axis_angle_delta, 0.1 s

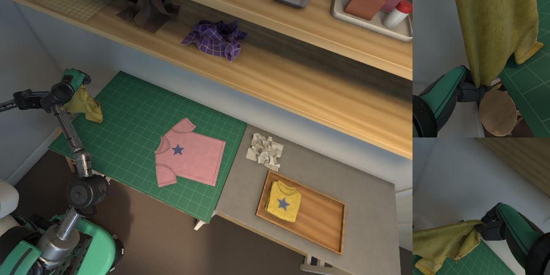R 718 47 292, 44 20 -88, 80 35 48, 0, tips 25 49 121, 15 61 126, 5 50 121, -12 52 122, -27 55 109. L 672 235 24, 0 -1 -100, -100 0 0, 0, tips 31 -51 121, 22 -55 127, 5 -36 119, -13 -47 121, -28 -49 109. Base. Camera 325 -625 1007, 48 9 -87, 39 -91 12

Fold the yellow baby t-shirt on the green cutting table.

right position: -0.1 0.3 0.2; rotation: 0.10 -0.66 -0.74 0.1; thumb: -0.4 2.9 -1.8; index: 0.4 -2.4 -1.0; middle: 0.0 -0.2 -0.1; ring: 0.0 0.0 0.0; little: 0.0 0.0 0.0
left position: 0.0 1.2 0.1; rotation: 0.53 0.01 0.85 0.8; thumb: -1.0 -2.9 -1.8; index: -0.3 2.7 -1.3; middle: 0.0 0.0 0.0; ring: 0.0 -0.1 0.0; little: 0.0 -0.1 0.0
base: 0.0 0.0 0.0
